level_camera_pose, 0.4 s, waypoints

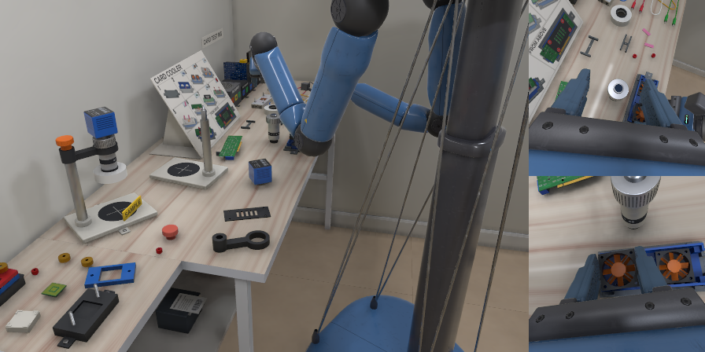R 96 587 1487, -66 73 14, 21 0 98, 49. L 2 418 1505, 5 67 74, 100 0 -7, 70. Base. Camera 646, -1 45 89, 100 2 0
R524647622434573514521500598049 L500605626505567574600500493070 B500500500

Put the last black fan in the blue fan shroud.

R525647625433572518527500596043
